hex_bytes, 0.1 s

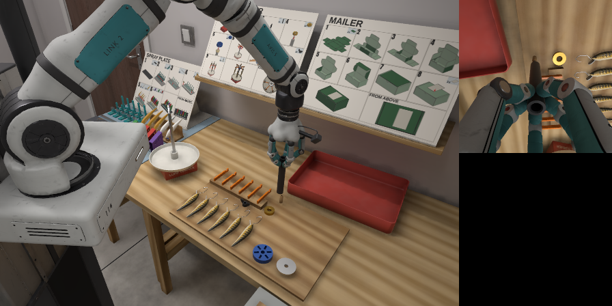R 161 560 791, 0 100 0, -99 0 14, 16, tips 0 -15 146, 15 -6 146, 10 13 147, -10 13 146, -15 -4 147. Base. Camera 1561, 0 56 83, 100 1 0

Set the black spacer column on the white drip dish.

7988FD73A8027FE77BFE4800800800800800800800800800800800800800800800800800800
